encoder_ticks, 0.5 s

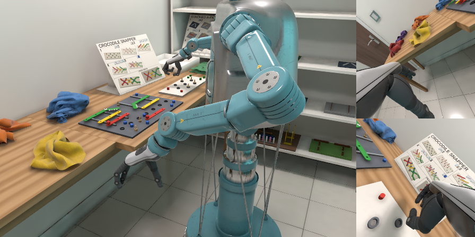R joints -46 56 40 104 65 -36 1, 342 -577 68, 10 -3 -99, 98 -16 11, 8, tips 18 30 106, 18 64 108, 6 43 74. L joints -41 74 9 124 23 -38 56, 348 400 28, 0 0 -100, -100 0 0, 96, tips 15 12 123, 21 -106 124, 4 -106 125. Torso joints 309. Base. Camera 185 1133 569, 6 -91 -41, -100 -7 0
1530,2680,2506,3229,2786,1640,2054,8,18,30,106,18,64,108,6,43,74,1586,2895,2146,3459,2308,1618,2682,96,15,12,123,21,-106,124,4,-106,125,309,0,0,2048

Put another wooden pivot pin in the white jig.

1814,2678,2236,3356,2437,1459,2423,9,18,30,106,18,63,108,6,43,74,1586,2895,2147,3459,2308,1619,2681,96,15,12,123,21,-106,124,4,-106,125,309,0,0,2048
